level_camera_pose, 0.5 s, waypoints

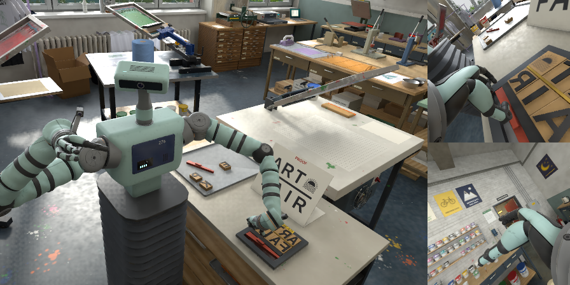R -242 406 637, 93 -3 -38, -36 -35 -86, 81, tips 13 -10 103, 18 89 104, 3 90 105. L 276 1032 1071, 16 98 14, 66 0 -75, 32, tips 13 -9 91, 13 -69 91, 5 -37 60. Base. Camera 1083, 4 49 87, 100 -9 0
R440602409593497462464465414081t500500500i500500500m500500500 L569758518516598514566500425032t500500500i500500500m500500500 B500500500

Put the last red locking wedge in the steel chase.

R440601410 L555754545522595523571500429032m500501502
